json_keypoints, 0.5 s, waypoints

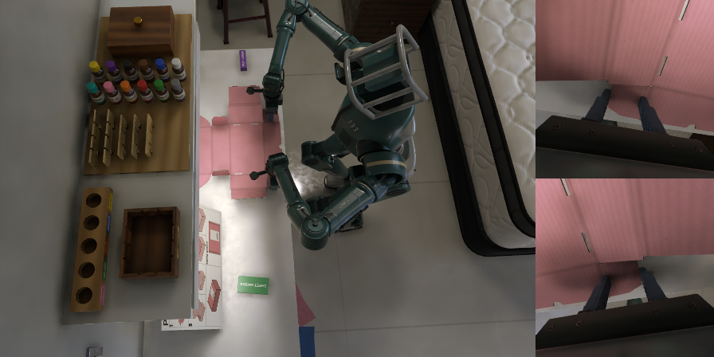R 378 -170 14, 3 4 -100, -1 -100 -4, 51. L 383 135 14, 3 -4 -100, -1 -100 4, 49. Base. Camera 459 689 1514, -3 -35 -93, -100 6 1
{"right": {"points": [374.4, -175.4, 133.7, 378.1, -134.7, 15.5, 377.4, -205.4, 12.3]}, "left": {"points": [379.1, 140.4, 133.7, 382.9, 100.5, 15.5, 383.3, 169.7, 12.4]}, "base": [0.0, 0.0, 0.000]}

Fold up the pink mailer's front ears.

{"right": {"points": [374.9, -173.2, 147.6, 378.5, -130.1, 30.2, 377.9, -200.2, 25.5]}, "left": {"points": [379.2, 138.0, 147.6, 382.7, 95.6, 30.3, 383.7, 164.4, 25.7]}, "base": [-0.1, -0.1, 0.000]}
